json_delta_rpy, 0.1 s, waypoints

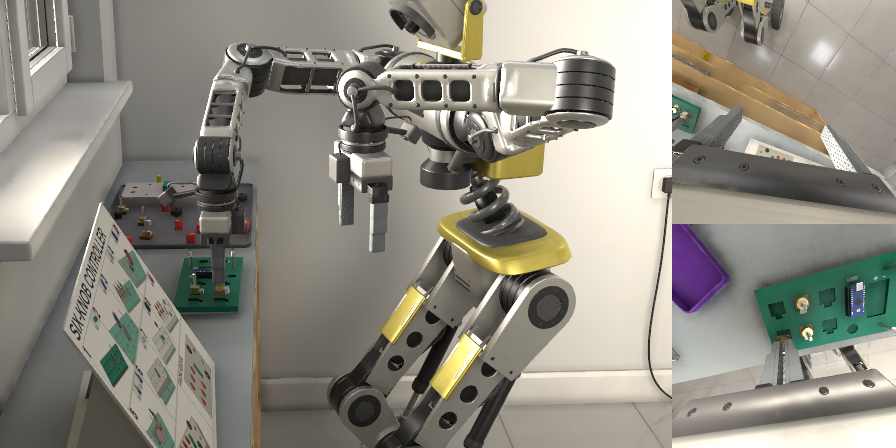R 466 31 64, 0 0 -100, -31 -95 0, 5. L 321 312 222, 0 0 -100, 0 100 0, 110. Base. Camera 830 1588 710, -33 -89 -33, -94 34 1

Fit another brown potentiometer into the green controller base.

{"right": {"position": {"x": 0.2, "y": -1.1, "z": -10.9}, "rotation": {"roll": 0.1, "pitch": -0.2, "yaw": 0.1}, "grip": 0.00}, "left": {"position": {"x": 0.6, "y": -0.4, "z": -0.1}}}
